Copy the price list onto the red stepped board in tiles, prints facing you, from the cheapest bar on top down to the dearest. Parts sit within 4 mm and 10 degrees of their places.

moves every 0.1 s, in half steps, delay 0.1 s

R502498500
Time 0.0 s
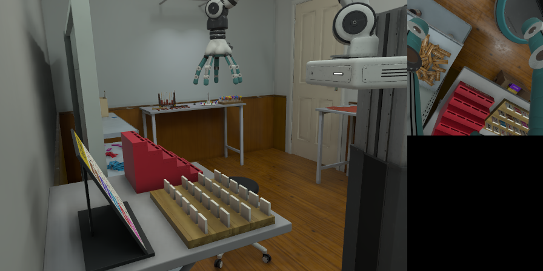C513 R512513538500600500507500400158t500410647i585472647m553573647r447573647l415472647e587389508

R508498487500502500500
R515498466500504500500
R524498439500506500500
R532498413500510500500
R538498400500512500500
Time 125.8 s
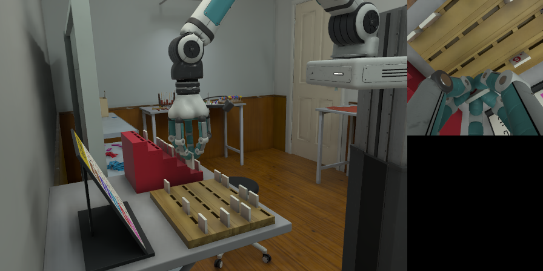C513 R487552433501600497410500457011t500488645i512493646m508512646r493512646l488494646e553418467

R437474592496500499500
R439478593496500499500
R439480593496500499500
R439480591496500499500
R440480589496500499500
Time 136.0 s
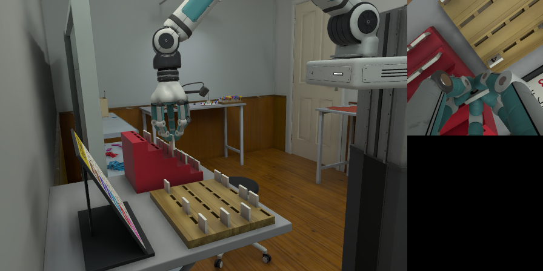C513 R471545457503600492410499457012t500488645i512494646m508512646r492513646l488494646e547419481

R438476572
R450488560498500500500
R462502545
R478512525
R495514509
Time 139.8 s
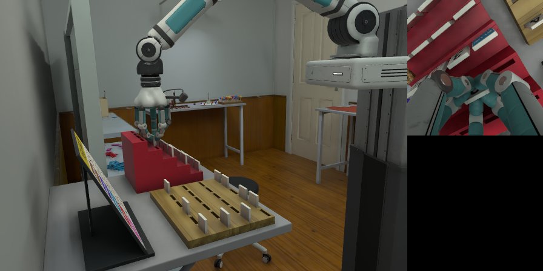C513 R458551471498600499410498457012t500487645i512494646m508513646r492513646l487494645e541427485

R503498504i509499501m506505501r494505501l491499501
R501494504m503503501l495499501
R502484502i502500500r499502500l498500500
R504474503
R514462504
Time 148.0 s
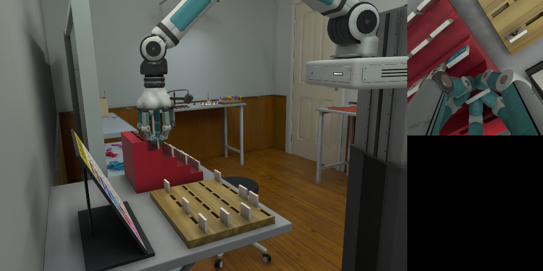C513 R462551462498600499410498457012t500488646i513494645m507513646r492513646l488494645e543426481

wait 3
R504500503
R506500503t500497500i501502500m501499499r499499499l499502500
Rt500492501i506500501m504503500r496503500l494500501
Rt500490501i508500501m506505501r495505501l491499501
R504498503i508499501m506505501r495505501l491499501
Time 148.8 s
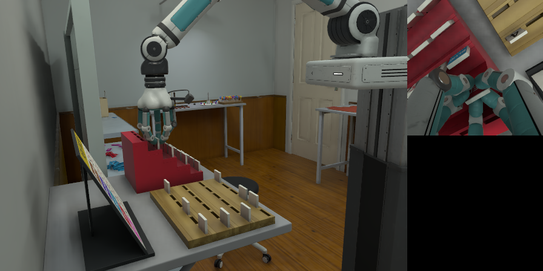C513 R463551462498600499410498457018t500483646i515494646m509514646r490514646l485494646e543425481

R504494503
R502484502m501502500l498500500
R502474502
R508460497
R518454486
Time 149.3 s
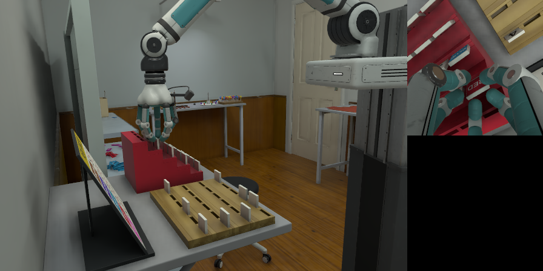C513 R463546461498600499410498457030t500478647i522493647m513519647r486519646l478493646e545422481

R540472461
R561500438500500498500
R573518425
R573524423
R575526423
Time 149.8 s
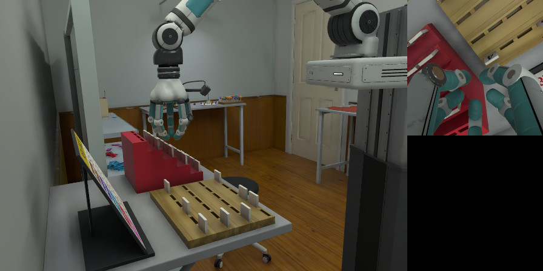C513 R477545447499600499410498457030t500478646i522493647m513519647r486519647l478493646e550417475

R575524423
R573524425500500498500
R573526425
R575528425
R573526423
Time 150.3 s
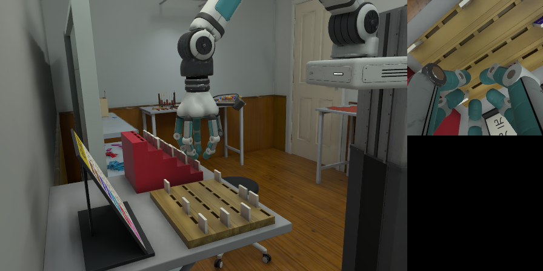C513 R498554424499600500410499457030t500478646i522493647m513519647r486519647l478493646e558416461

R573526425
R573526425
R570532431
R561538438500500498500
R545542454
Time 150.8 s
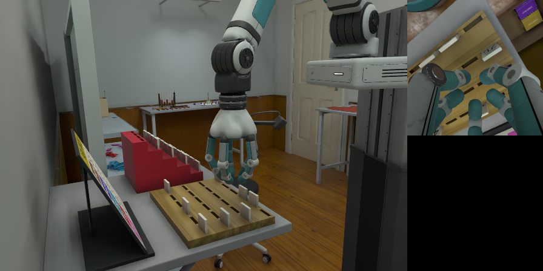C513 R515562406500600500410500457030t500478646i522493647m513519647r486519647l478493646e563419451

R528544471
R515534490
R506522499
hold
hold
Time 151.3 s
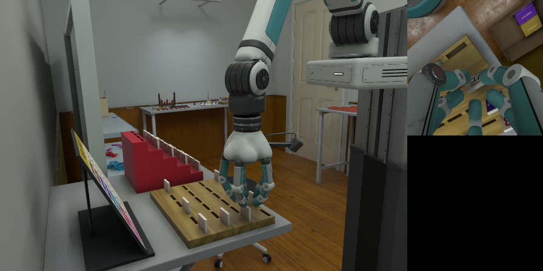C513 R520571400500600500410500457030t500478646i522493647m513519647r486519647l478493646e563426443

hold
R502498502
R502500502
R502506502
R500512502
R500518502
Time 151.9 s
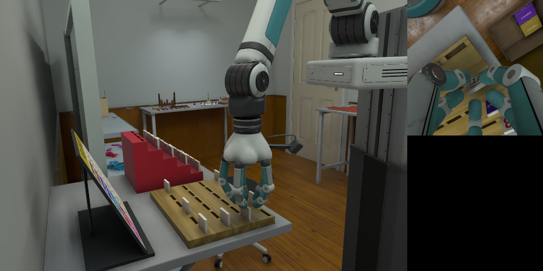C513 R520572400500600500410500457030t500478646i522493647m513519647r486519647l478493646e563427443

R502518502t500502500i498501500m499498500r501499500l501500500
R502514502t500505500i495502500m497496500r503496500l504501500
R500508502t500508500i492503500m495493500r505493500l508502500
Rt500505500i495502500m497496500r506492500l510503500
Rt500505500i495502500m497495500r503496500l505502500
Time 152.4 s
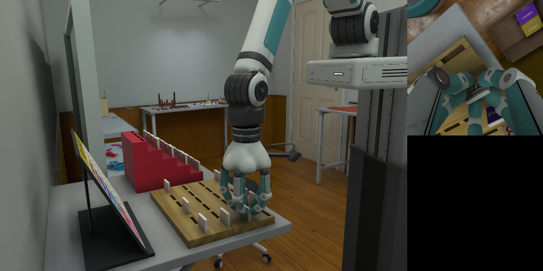C513 R519576400500600500410500457019t500484647i517494647m510515647r489515647l483494647e561430442

Ri496502499m499498499r501498499l503502499
Rt500503498i494503496m496494496r503495496l504503496
Rt500505497i490504494m494491494r506491494l509504494
R502496500t500506496i489505493m492489493r507489493l511505493
R502486502t500502498i494504496m496493495r504493495l506504496
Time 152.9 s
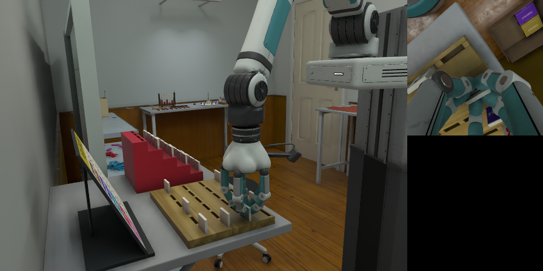C513 R519576400500600500410500457010t500489645i512494645m508512646r493512646l488494645e561430442

R502474502t500499500i499503499m499497498r501497498l501503499
R502456502
R499440506
R482430526498500500500i498503499
R461430551
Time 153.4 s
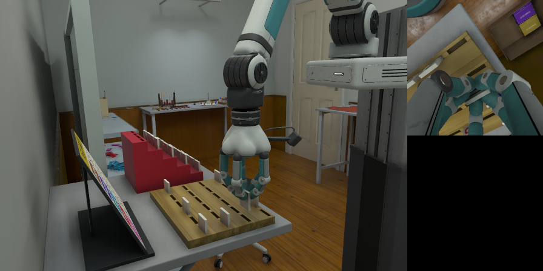C513 R519566400500600500410500457012t500488645i512494646m508513646r492513646l488494645e564424445

R444442571498500500500
R435456580498500500500
R432466584498500500500
R432468584498500500500
R432470586498500500500
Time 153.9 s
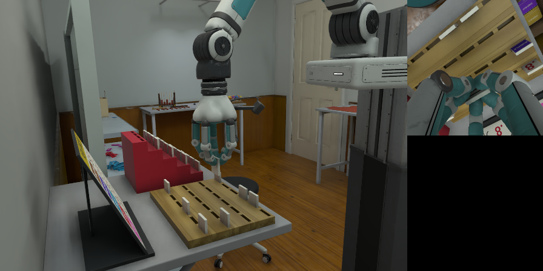C513 R502553420501600497410499457012t500488645i512494646m508513646r492513646l488494645e560415458

R430468585498500500500
R430468585498500500500
R432468584498500500500
R432470584498500500500
R432470586498500500500
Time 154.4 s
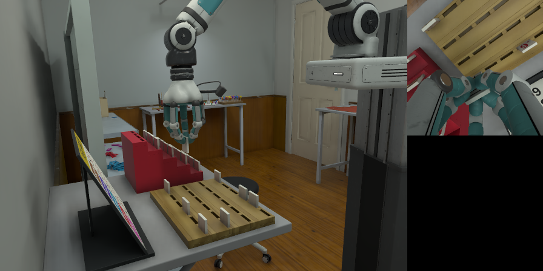C513 R481544444502600494410499457012t500488645i512494646m508513646r492513646l488494645e553415474

R432468586498500500500
R432468584498502500500
R432470584498502500500
R430470585496500499500
R430470585
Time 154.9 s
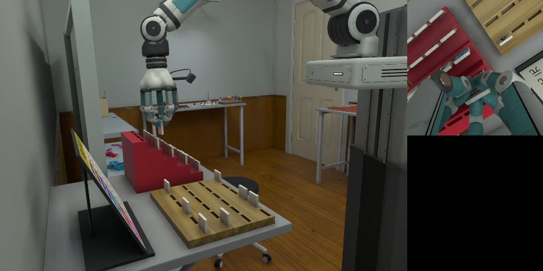C513 R464537464502600492410499457012t500488645i512494646m508513646r492513646l488494645e548418484

R430470583
R431478577498500500500
R432490570
R439512546498500502500
R453526522
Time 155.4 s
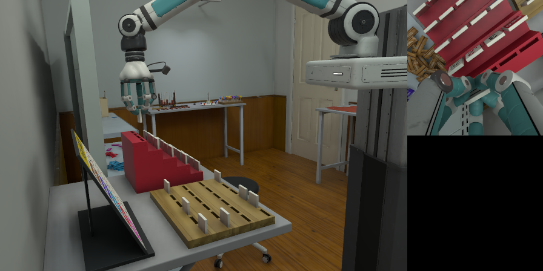C513 R445532484503599490410499457012t500488645i512494646m508513646r492513646l488494645e539430494

R475526507
R492518501
R502508500
hold
hold
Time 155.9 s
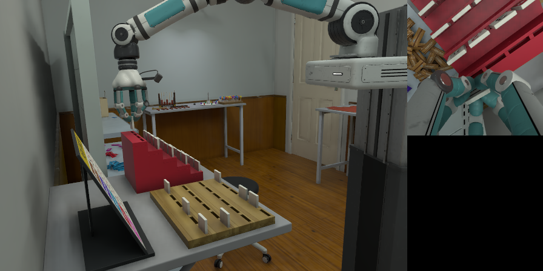C513 R440538486503599489410498457012t500488645i512494646m508513646r492513646l488494645e534440495

hold
hold
hold
R502498502
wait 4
R502504502
R501510504
R501512506
